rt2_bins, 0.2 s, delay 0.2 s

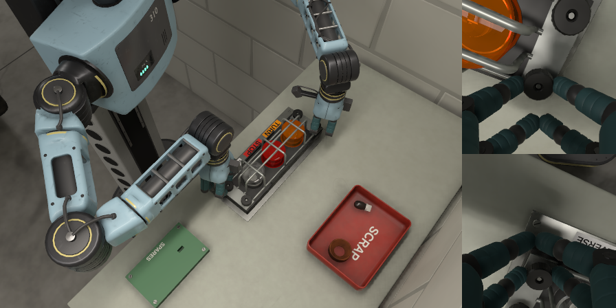R 357 -169 47, 0 0 -100, -9 100 0, 0, tips 19 -10 128, 19 5 126, -19 18 131, -19 -18 131. L 536 77 47, 0 0 -100, -8 100 0, 21, tips 19 18 130, 19 -19 131, -19 -6 128, -19 7 128. Base. Camera 596 -530 927, -24 44 -87, 91 40 -5

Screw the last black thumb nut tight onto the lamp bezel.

0 128 128 128 127 127 126 252 128 126 128 128 132 129 128 130 129 128 125 129 128 128 128 128 128 126 239 128 131 130 128 122 130 128 126 128 128 130 128 128 128 128
